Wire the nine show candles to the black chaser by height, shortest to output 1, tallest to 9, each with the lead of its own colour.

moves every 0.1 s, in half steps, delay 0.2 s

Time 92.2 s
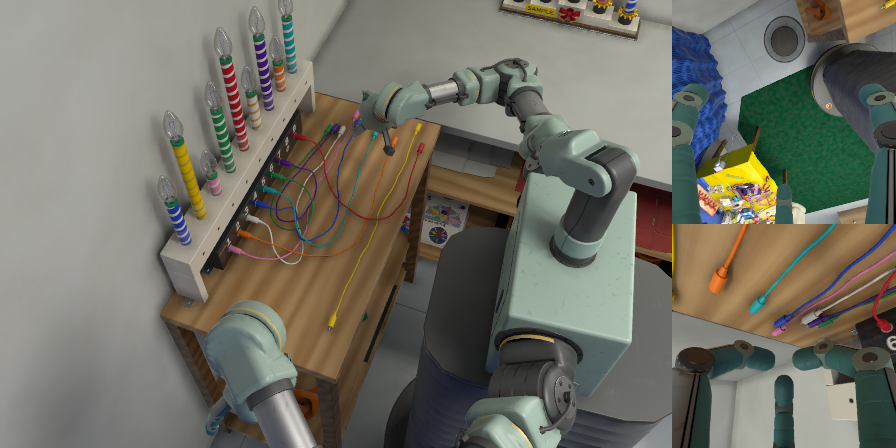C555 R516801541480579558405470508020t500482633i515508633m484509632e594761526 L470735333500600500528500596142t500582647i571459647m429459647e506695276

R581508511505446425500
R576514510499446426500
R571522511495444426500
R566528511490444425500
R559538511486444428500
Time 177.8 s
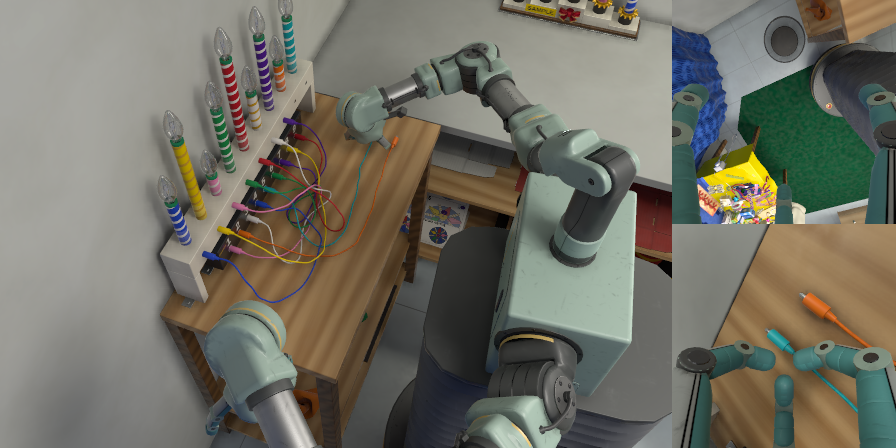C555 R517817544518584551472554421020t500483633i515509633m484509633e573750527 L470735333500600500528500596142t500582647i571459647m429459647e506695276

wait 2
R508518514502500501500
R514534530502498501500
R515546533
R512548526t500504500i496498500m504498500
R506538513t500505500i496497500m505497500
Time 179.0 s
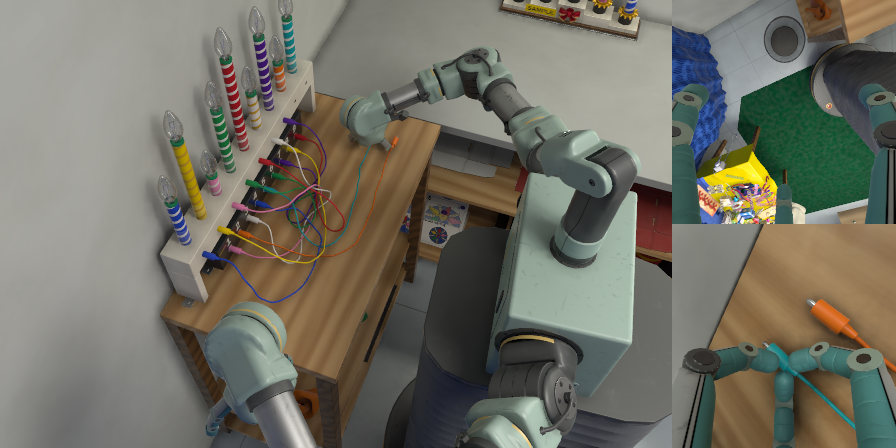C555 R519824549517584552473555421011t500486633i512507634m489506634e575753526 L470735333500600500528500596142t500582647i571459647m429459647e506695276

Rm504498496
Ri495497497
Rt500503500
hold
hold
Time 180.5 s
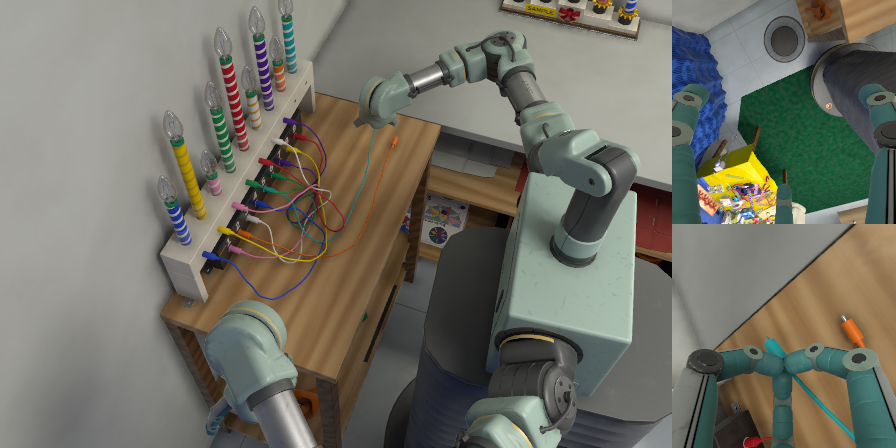C555 R518804549497581559504559419003t500491630i510504632m491503632e587745530 L470735333500600500528500596142t500582647i571459647m429459647e506695276

R461430513510428504500
R452446520510428504500
R443464523510428504500t500503499
R436480526508428505500
R431498530508428505500i490496494m509496494
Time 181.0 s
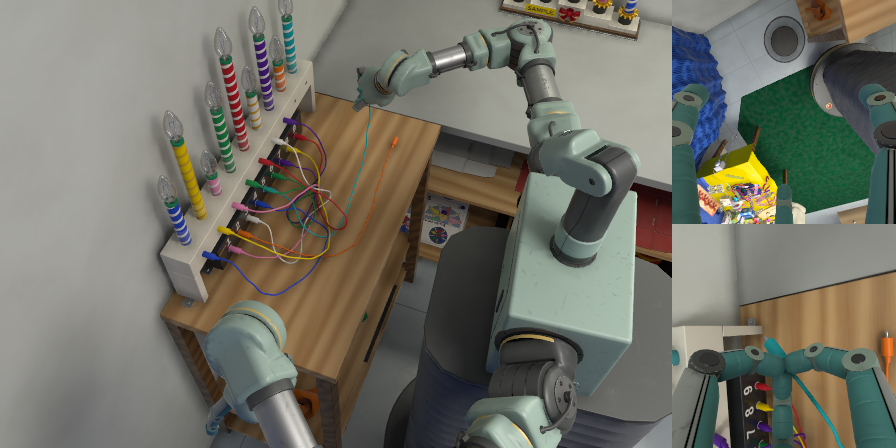C555 R511789551468577555539563433002t500492630i509504632m491503632e598739531 L470735333500600500528500596142t500582647i571459647m429459647e506695276

R426510531507428507500t500504498i489496493m511496493
R428520532506428509500i488495492m512495492
R429526531506434509500t500505497m512495491
R437526529505450508500
R447522524504468505500i488495491
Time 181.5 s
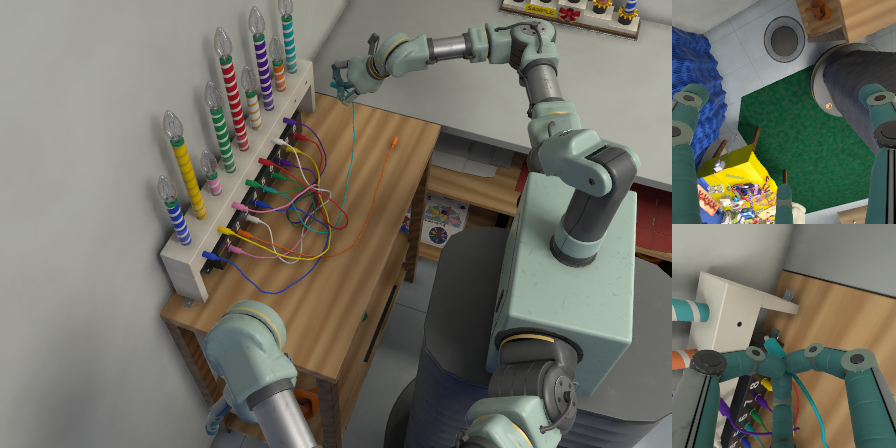C555 R496789557443574536562567460002t500493630i509503633m491503633e600739531 L470735333500600500528500596142t500582647i571459647m429459647e506695276

R464514515t500504498i489496492m511496492
Rt500503499i491497494m509497494
hold
Ri491496494
hold
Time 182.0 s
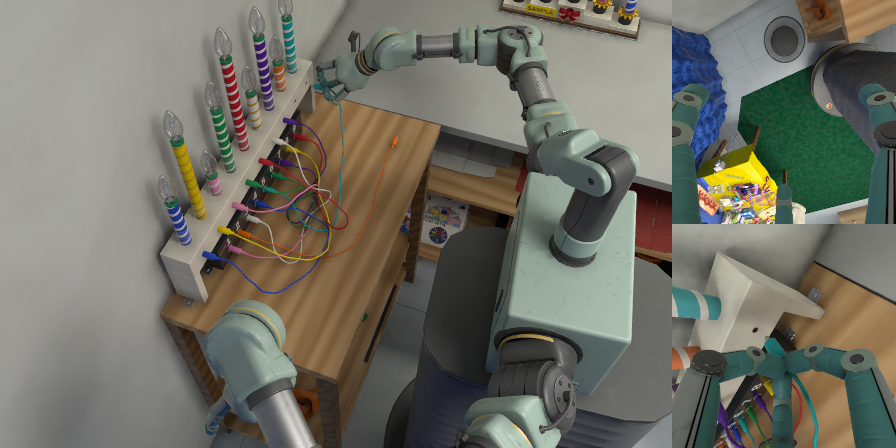C555 R487793560436572526567569473002t500493630i509504633m491503633e594742530 L470735333500600500528500596142t500582647i571459647m429459647e506695276

hold
hold
R501500498501500503500
R496500502505498515500
R491500504510496525500
R485502505511496524500
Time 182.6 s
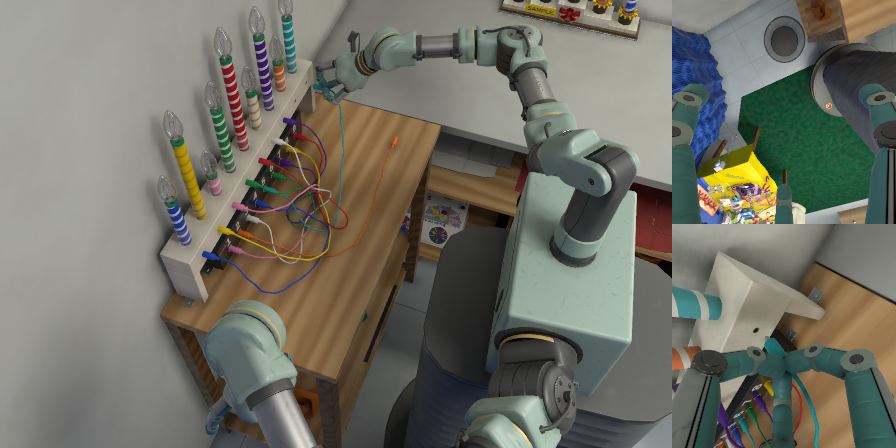C555 R487793560435571526566570473001t500493630i509504633m491503633e594742530 L470735333500600500528500596142t500582647i571459647m429459647e506695276

R481500504507496516500
R477500507
R474500507
R473498509i490496493m510496493
R470498510t500503498i489494492m511494492
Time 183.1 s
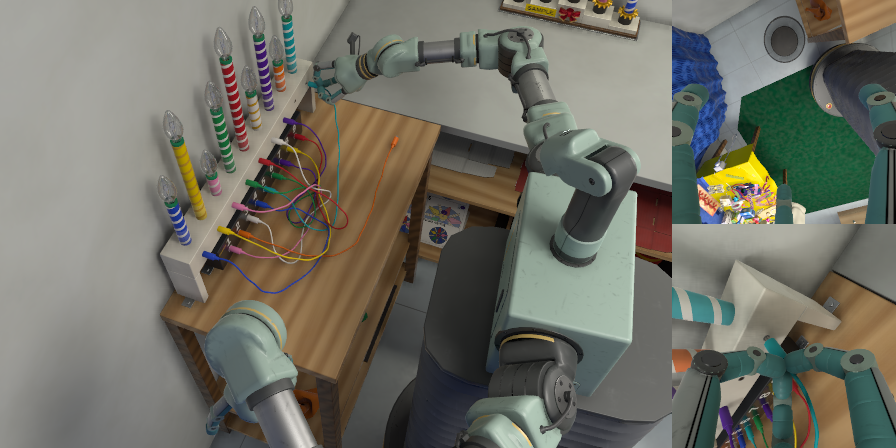C555 R484793562427563528559578478001t500493630i509504633m491504633e595744530 L470735333500600500528500596142t500582647i571459647m429459647e506695276

Rt500504498i488493491m513493491
R476498504t500504498m513492491
R482500503
hold
hold
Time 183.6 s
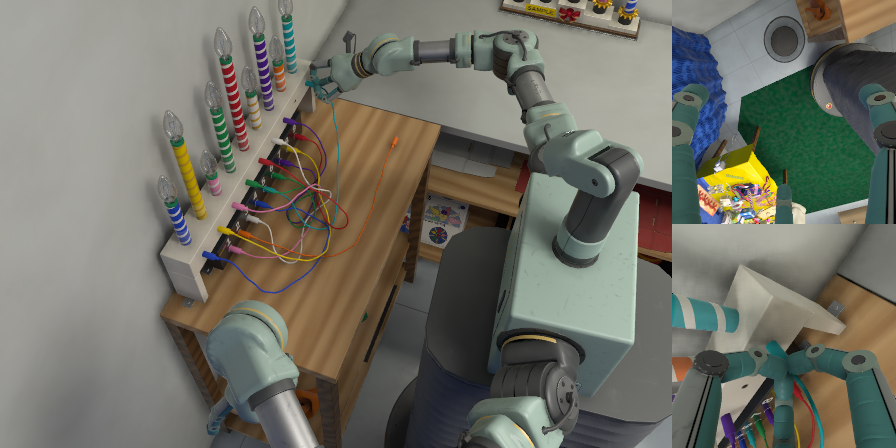C555 R482792563427563528559578478002t500494629i509505633m491505633e591745530 L470735333500600500528500596142t500582647i571459647m429459647e506695276

R496500500t500503498m513493491
R504500498t500498500i493496495m507496495
R507500497t500492502i501500498m499501498
R510496495500502500500t500489503i506503500m494504500
R525484487498508499500t500489503i507504500m493505500
R540476478498518496500i506504501
R558472468495536492500t500497501i503502501
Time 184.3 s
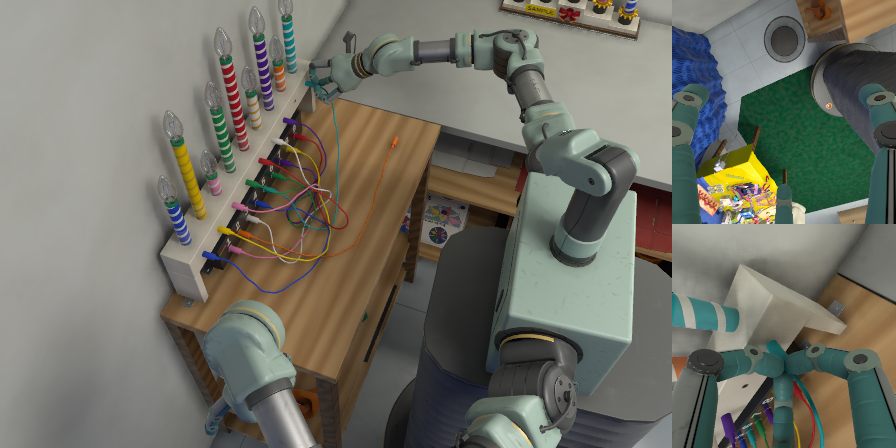C555 R481792563427562528558578478007t500489630i510505632m490506632e592744530 L469736333500600500528500596142t500582647i571459647m429459647e506695276

R569474458495552490500t500500501i500501500m499500500
R579482450493566489500t500501500
R591492442490578489500
R600510435488586490500m501500500
R605526431488590490500
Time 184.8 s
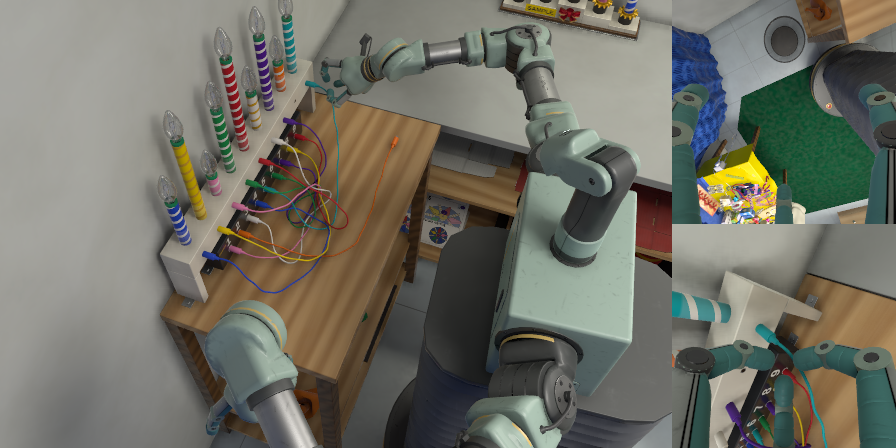C555 R492788557439567542556574462020t500482633i515509633m484509632e598741531 L470735333500600500528500596142t500582647i571459647m429459647e506695276

R606544430486592491500
R602560432486592491500
R594574436483592494500
R586586443482592495500
R574592454481590497500
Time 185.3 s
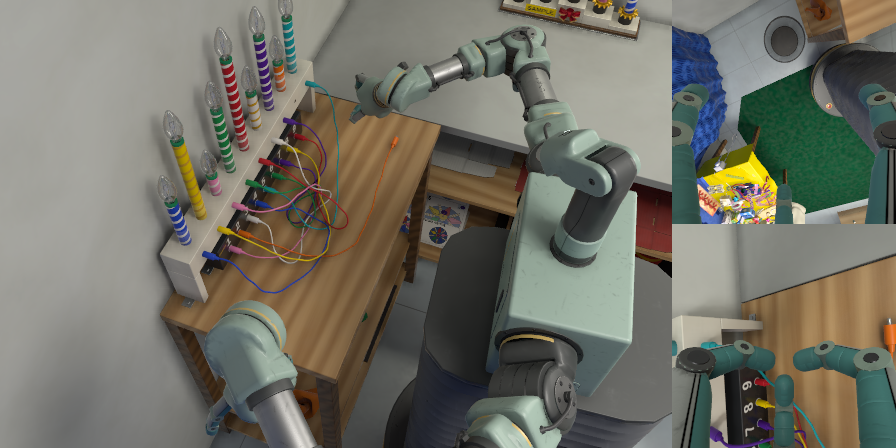C555 R513793545474575561528566431019t500483633i515509632m485509632e595743530 L470735333500600500528500596142t500582647i571459647m429459647e506695276

R559598466482588498500
R542588479484576499500
R526574488488558500500
R515552495493538500500
R508530498
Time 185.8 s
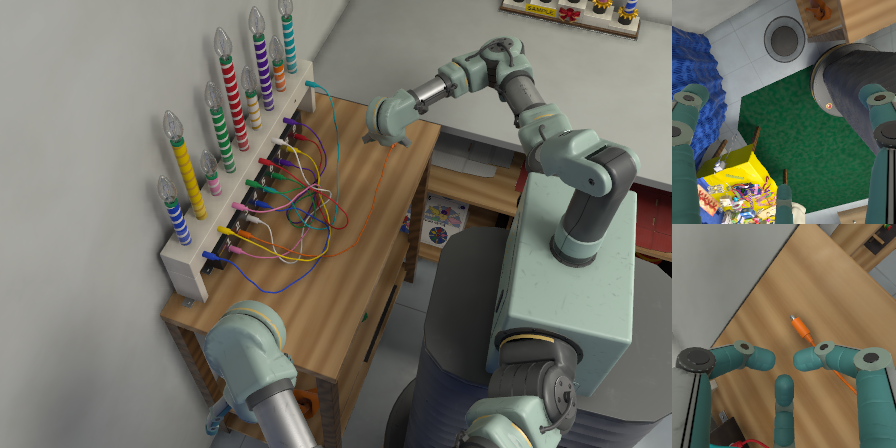C555 R527810537510582556484557419019t500483633i515509632m485509632e585749529 L470735333500600500528500596142t500582647i571459647m429459647e506695276

hold
hold
hold
R503502499
hold
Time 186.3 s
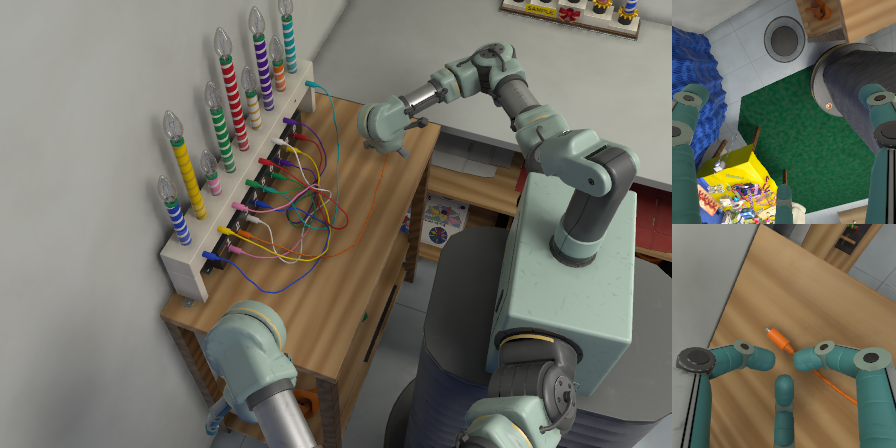C555 R529817536519584551470554422019t500483633i515509632m485509632e583752528 L470735333500600500528500596142t500582647i571459647m429459647e506695276

hold
R508518517500502500500
R511534531500504500500
R514548535
R510550525t500504500i497498500m503498500
R506538513t500505500i496497500m504497500
R502524504t500505500
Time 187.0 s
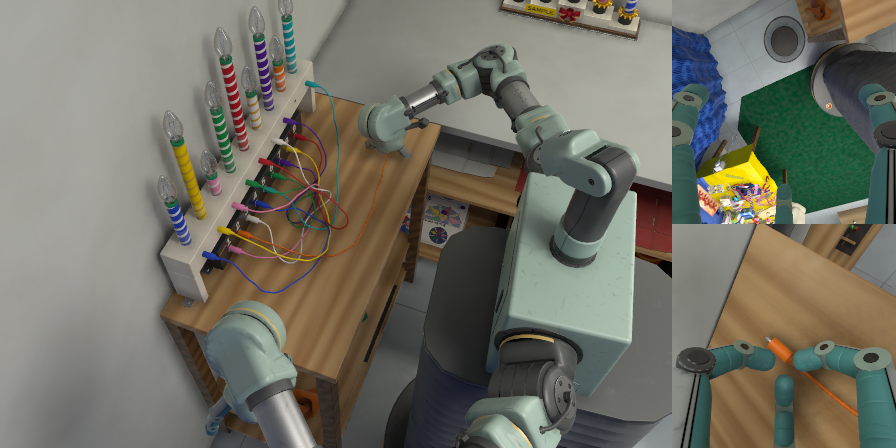C555 R531822540520584550469554422019t500483633i515509632m485509632e584753528 L470735333500600500528500596142t500582647i571459647m429459647e506695276

R502512501t500499500i496497500m504497500
Ri498499500m502499500
Rt500502498i496498497m504498497
Rt500504499
hold
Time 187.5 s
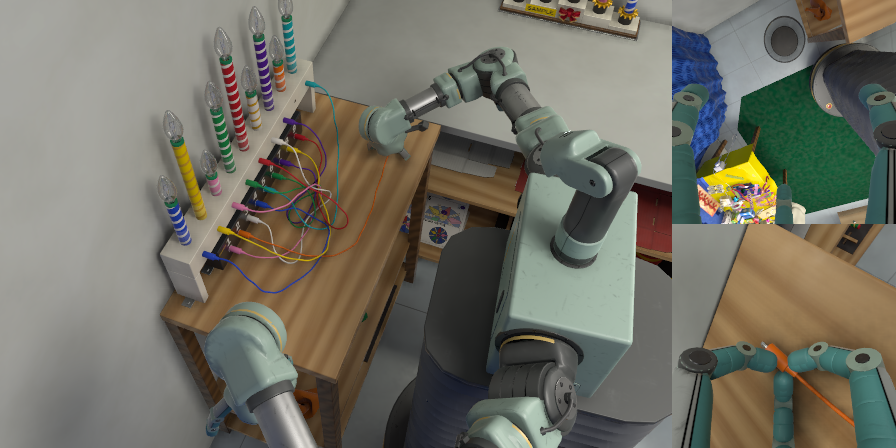C555 R531825541520584551469555422012t500484632i512506633m489506633e584755528 L470735333500600500528500596142t500582647i571459647m429459647e506695276

hold
R503494499
R503478499500496500500
R501450498502480501500
R498422499504462500500t500502499i496498498m504498498
R492400495507444500500t500502499i496498498m504498498
R483388494508434498500t500503499i495498497m505498497
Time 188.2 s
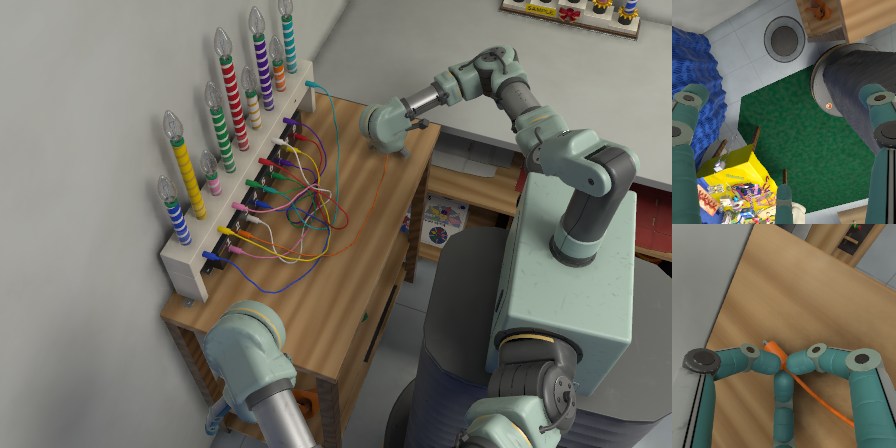C555 R531822541519584551471555421007t500488631i510505631m490505631e585753528 L469736334500600500528500596142t500582647i571459647m429459647e506695276

R469386492510428499500i494497496m506497496
R455392493510428499500t500503499i493497496m507497496
R440402493511428502500t500503498i492496495m508496495
R427414492511426502500t500503499i491497495m509497495
R416430494510426504500t500504499i491496494m509496494
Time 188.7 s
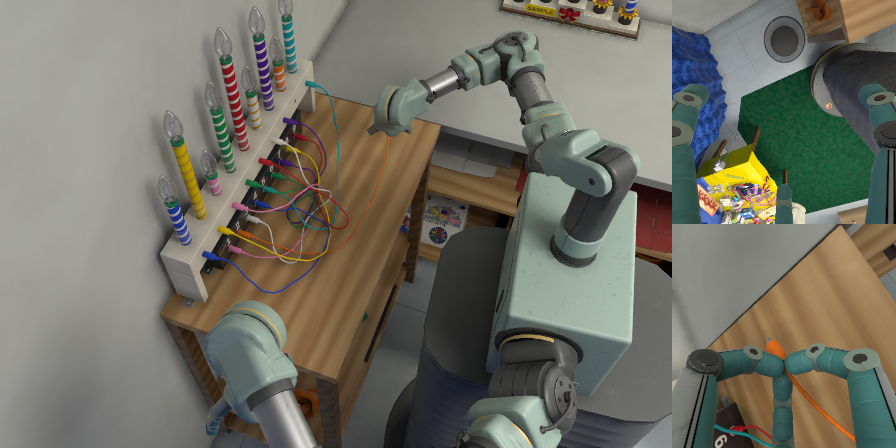C555 R526802541496581558505559419003t500491630i509504631m491504631e594745530 L470735333500600500528500596142t500582647i571459647m429459647e506695276

R407446498510426504500i490496493m510496493
R399464503508426505500t500504498m511496492
R397480506510426506500i489495492
R397498510507426507500m511495492
R401512515507426507500
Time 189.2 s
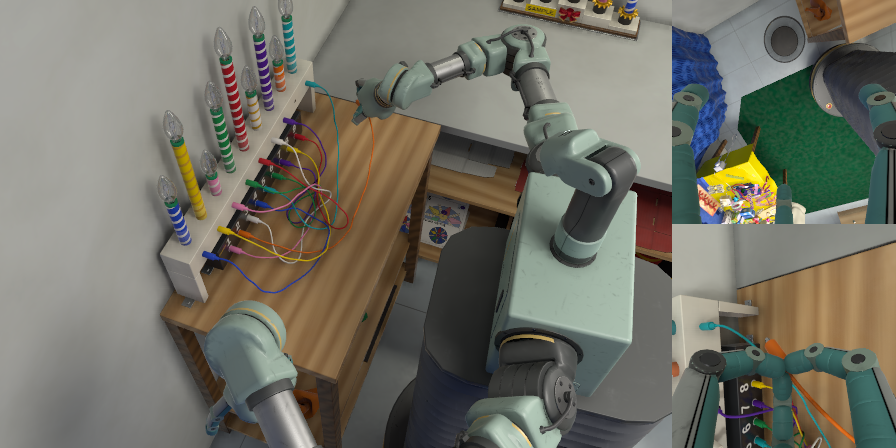C555 R509788540467577554540563434002t500493629i509504632m491504632e595742530 L470735333500600500528500596142t500582647i571459647m429459647e506695276

R408522522506426509500
R417526526506430509500
R430526525506448509500
R444522521503468507500
R464516515502484504500
